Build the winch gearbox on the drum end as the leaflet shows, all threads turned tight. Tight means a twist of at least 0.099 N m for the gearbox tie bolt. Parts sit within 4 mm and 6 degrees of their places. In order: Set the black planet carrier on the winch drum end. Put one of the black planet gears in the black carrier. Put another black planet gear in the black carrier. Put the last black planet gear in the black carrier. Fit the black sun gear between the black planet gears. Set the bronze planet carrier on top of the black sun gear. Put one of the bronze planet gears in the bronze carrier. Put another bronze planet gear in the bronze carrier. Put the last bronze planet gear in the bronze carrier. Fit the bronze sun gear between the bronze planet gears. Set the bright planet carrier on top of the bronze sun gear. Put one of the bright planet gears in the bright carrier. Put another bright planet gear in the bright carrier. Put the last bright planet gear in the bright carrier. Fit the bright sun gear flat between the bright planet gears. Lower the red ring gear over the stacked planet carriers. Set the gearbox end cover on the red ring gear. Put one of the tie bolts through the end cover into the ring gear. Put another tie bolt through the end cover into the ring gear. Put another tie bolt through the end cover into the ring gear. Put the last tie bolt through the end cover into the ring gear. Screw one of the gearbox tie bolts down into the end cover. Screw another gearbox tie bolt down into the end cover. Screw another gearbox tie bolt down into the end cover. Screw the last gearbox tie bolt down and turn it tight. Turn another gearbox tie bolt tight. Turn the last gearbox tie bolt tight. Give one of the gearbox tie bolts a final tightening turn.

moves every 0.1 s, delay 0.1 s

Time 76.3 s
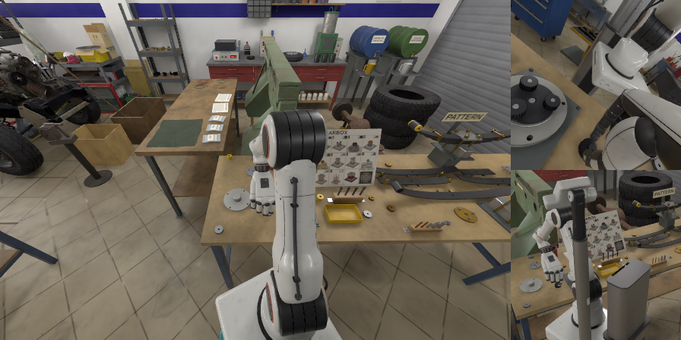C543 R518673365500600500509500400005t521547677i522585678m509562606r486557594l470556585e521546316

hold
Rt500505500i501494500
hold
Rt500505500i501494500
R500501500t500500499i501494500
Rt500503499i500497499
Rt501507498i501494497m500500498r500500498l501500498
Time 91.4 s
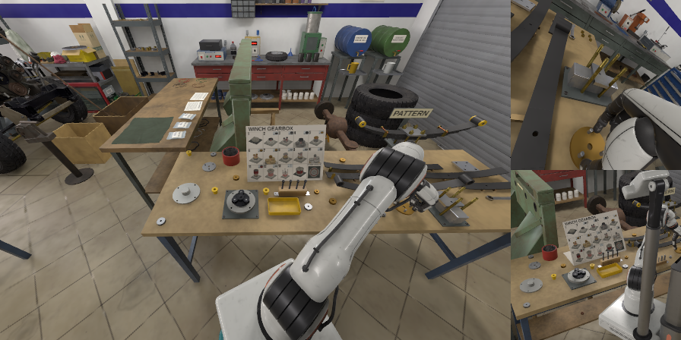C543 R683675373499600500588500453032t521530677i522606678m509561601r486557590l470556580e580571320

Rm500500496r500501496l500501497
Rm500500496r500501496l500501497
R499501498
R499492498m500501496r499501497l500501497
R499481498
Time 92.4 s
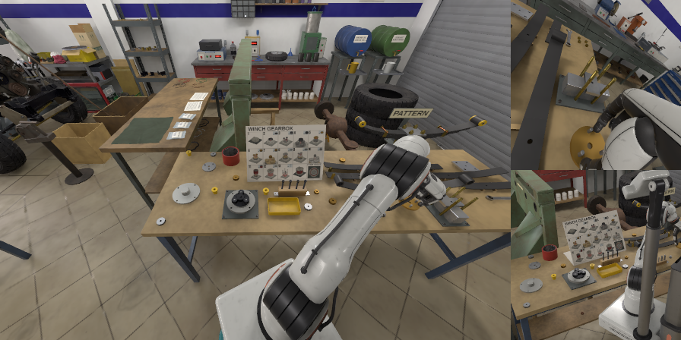C543 R683665373500600500588500453032t521532677i522607678m509563589r486560580l469560572e578567318

hold
hold
R499497499
R498497500
hold
hold
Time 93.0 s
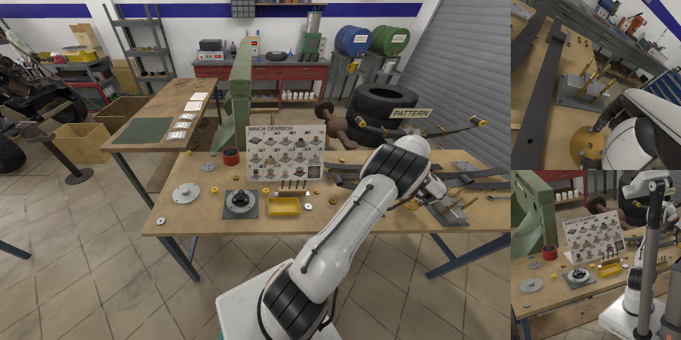C543 R682665373500600499588500453032t521532677i522607678m509564589r486561579l469560572e578567318

hold
R487496499
R473493500500502500500
R459490501501503499500
R451489502500504500500
R446489502500504501500
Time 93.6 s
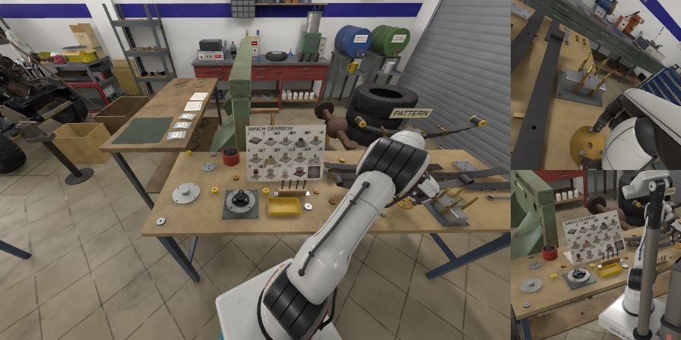C543 R672663373500600500587500451032t521532677i522607678m509564589r486561579l469560572e572561317

R446489502499504501500
R445489501499504501500
R444489501499505501500
R445490501500505502500
R445490502500504502500
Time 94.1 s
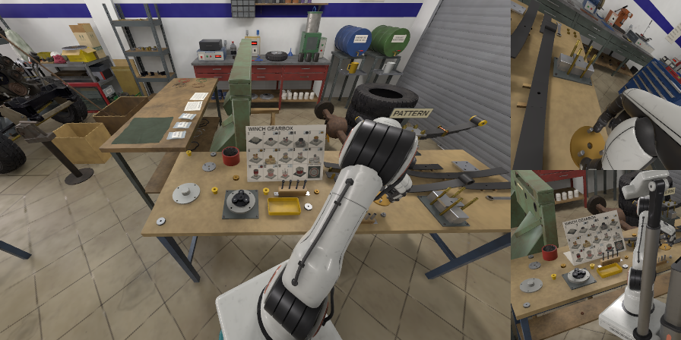C543 R643658374501600500583499444032t521532677i522607678m509564589r486561579l469560572e556549312

R444490502499504502500
R445491502499504502500
R445491501499505502500
R445491501499505501500
R444492502500504501500
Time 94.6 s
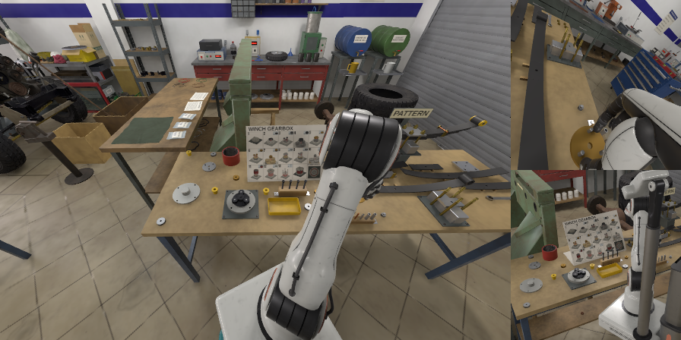C543 R614653375501600500578499438032t521532677i522607678m509564589r486561579l469560572e544543308

R444493502500504502500
R444494501499505502500
R444494501499505502500
R445495502500504502500
R445495502500504502500
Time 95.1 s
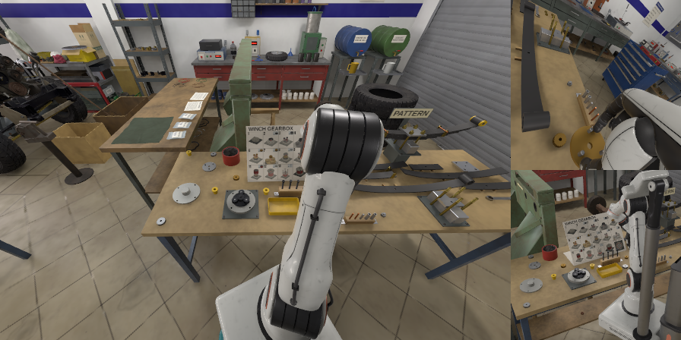C543 R584650376502600500573499431032t521532677i522607678m509564589r486561579l469560572e534540304

R444496501500504502500
R444497501500504502500
R444497501499505502500
R445498502499505502500
R445499502500504502500
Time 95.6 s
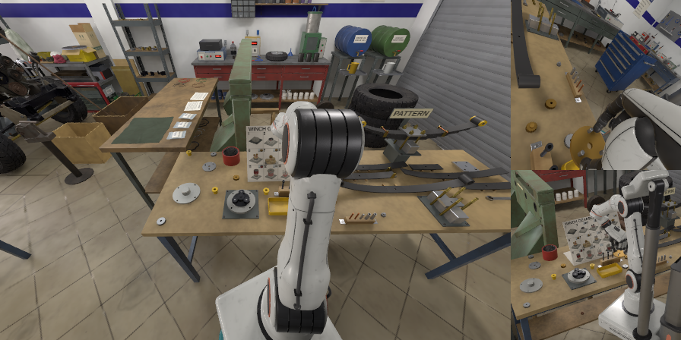C543 R555648377501600500567499426032t521532677i522607678m509564589r486561579l469560572e527540304

R444499502500504502500
R444500501500504502500
R444500501500504502500
R444501501500505502500
R445500502500505502500
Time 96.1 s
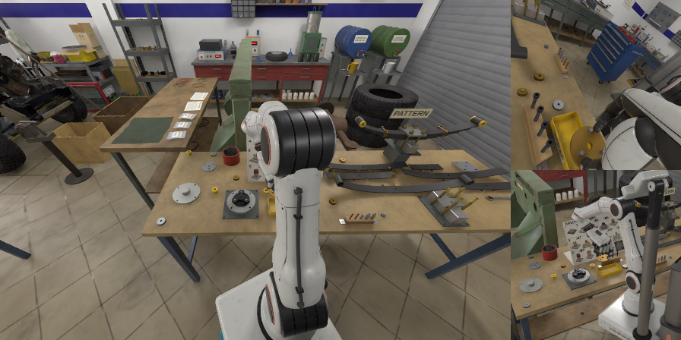C543 R525649377501600500561499421032t521532677i522607678m509564589r486561579l469560572e519542308

R446500502500504501500
R445500501500504502500
R447504501500504502500
R451508501500504502500
R466515500
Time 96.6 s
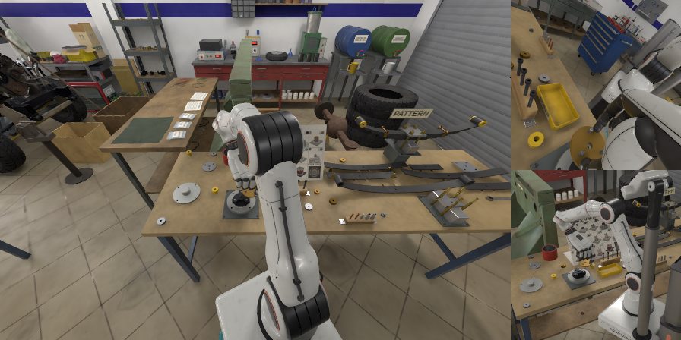C543 R496650379502600500554499416032t521532677i522607678m509564589r486561579l469560572e509547315

R484519500500501502500
R496513500
hold
hold
hold
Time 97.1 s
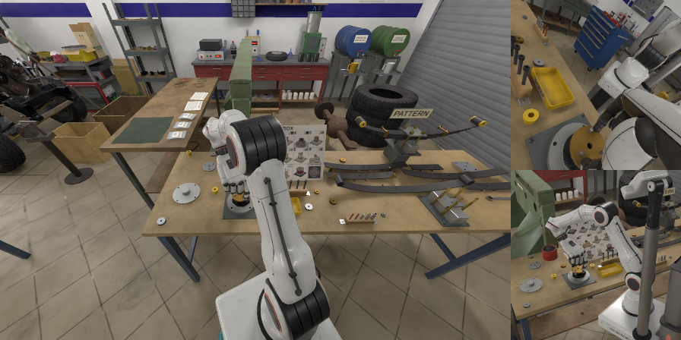C543 R486657379501600500552499415032t521532677i522607678m509564589r486561579l469560572e505551319

hold
hold
R501499499
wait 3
R502502499
R502506499
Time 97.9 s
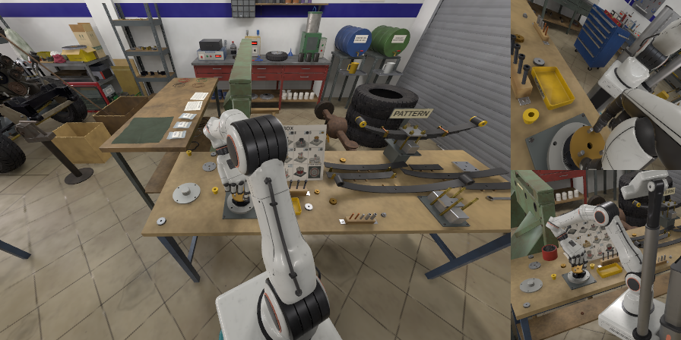C543 R486657379500600500552500415032t521532677i522607678m509564589r486561579l469560572e505550319

R501508499
R501506499
R501503499
hold
hold
R501501499t502524494i502478495m500500501r499500501l501500501
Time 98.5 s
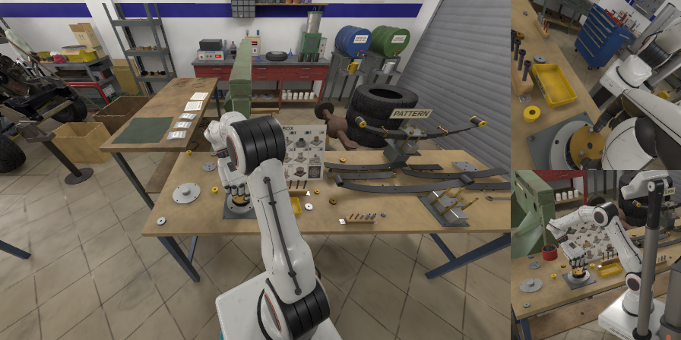C543 R487661379501600500552500415032t521532677i522607678m509564589r486561579l469560572e504551320

Rt501509498i501489498m500499507r499500504l501499502
Rt501493500i500503500m500498512r500497512l501498506
Rt500487500i499507500m500501511r500499508l501497507
Rt500485500i499509500m500500509r500499504
Rt500487500i499509500r500500503l500499502
Rt500496500i500506500l500500502
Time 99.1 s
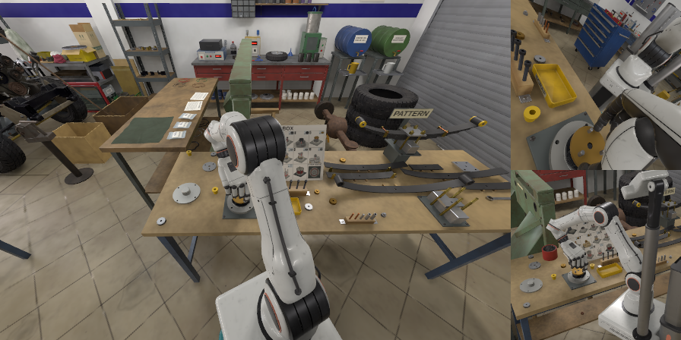C543 R487661379501600500552500415046t521521677i521612678m509563603r486559589l470556580e504551320

Rt500501500i500502500r500500503l500500502
Ri500499500r500499502l501500502
Rt500502500i500497500l501500502
Rr500499501l501500502
hold
Rl500499501
R501493499
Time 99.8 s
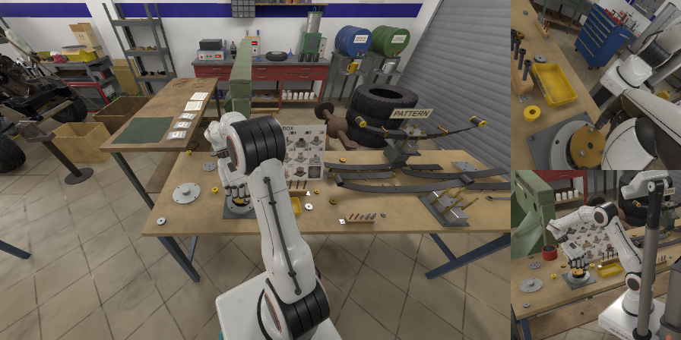C543 R487661379500600500552500415049t521518677i521615678m509562605r486557594l470556584e504551320

R501482499
R501474499
R501474499
R500481500
R500491500
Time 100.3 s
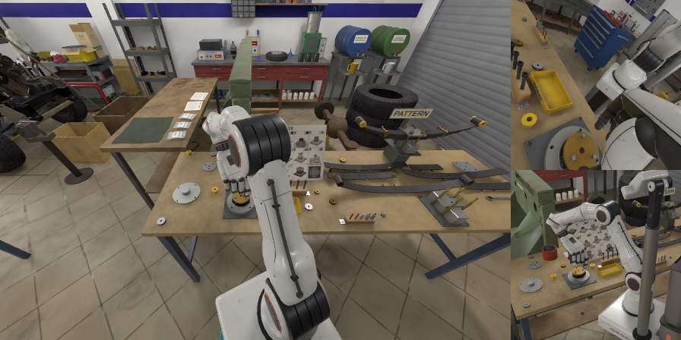C543 R487651379500600500552500415049t521518677i521615678m509562605r486557594l469555584e506549317

hold
hold
hold
Rt500496501i500505501
Rt500486502i500516502
Rt500475501i500526500
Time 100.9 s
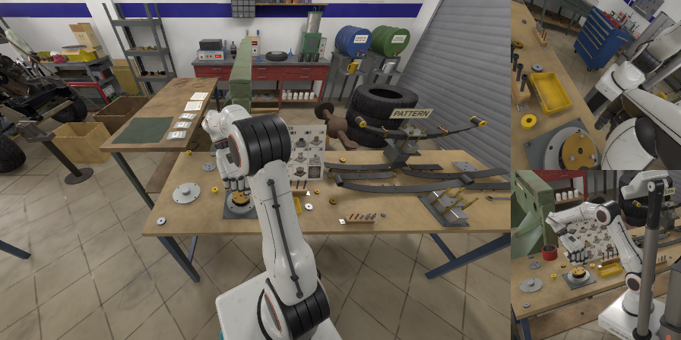C543 R487650379500600500552500415050t521517677i521616678m509562605r486557594l469555584e506549317

Rt501477499i501524498
Rt501482496i501515496
Rt500491497
hold
hold
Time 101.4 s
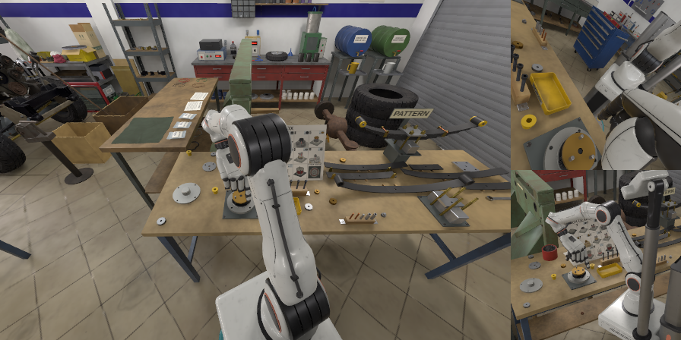C543 R487650379500600500552500415095t522486676i522643678m509562605r486557594l469555584e506549317

Rt500499500
hold
hold
hold
R501499501t500506502i499501500
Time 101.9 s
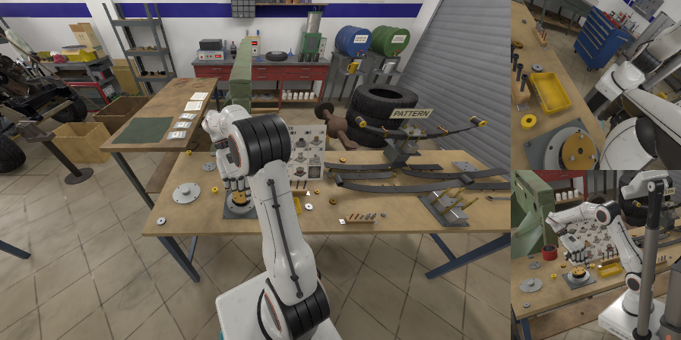C543 R487650379500600500552500415096t521484675i522642678m509562605r486557594l469555584e506549317

R500499503t500512502i499495500
R500499504t500515501i500490500
R499499504500499500500t500511500i500489500
R499499504t500508499i500490499
R499500505501499500500t500510500i500490500
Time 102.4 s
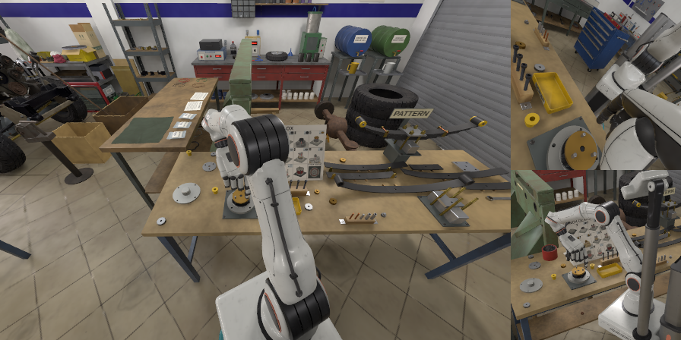C543 R486650381500600500553499415074t521501677i521630678m509562605r486557594l469555584e505550318

R499500507501498500500t500511500i500489500
R499500507t500511500i500488500
R499500508500499500500t500510500i500489496
R498500508500499501500t500509498i500488487
R498501509500498501500t500509492i502488479
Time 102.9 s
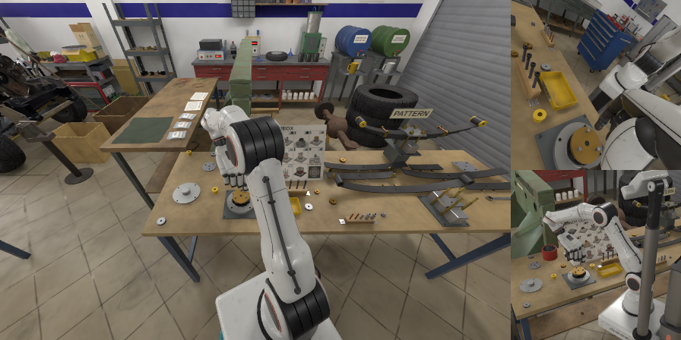C543 R485650385500600500555500416048t522517677i521611675m509562605r486557594l469555584e504552321

R498501510500498500500t500510484i502490484
R498501510501498500500t500507486i501497492
R498502510501498500500t500503491i500497499
R498502510501498500500t501505492i500498500
R498502510500498500500
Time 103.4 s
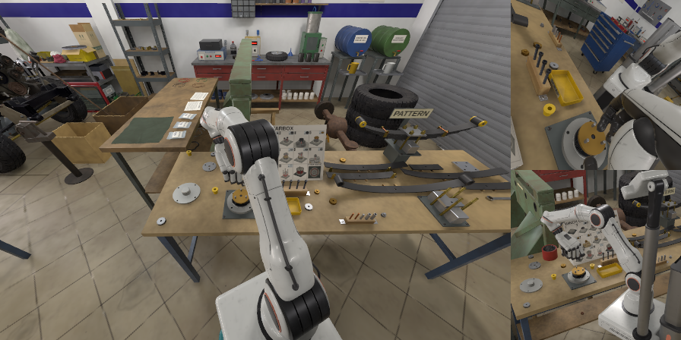C543 R483651391500600500558500418029t522530660i524598657m509562605r486557594l469555584e502556325

R497502511
R498503511501498500500t501502499
R498504510t501502500
R498503509501498500500t501502500i500499500
R498503510500498500500
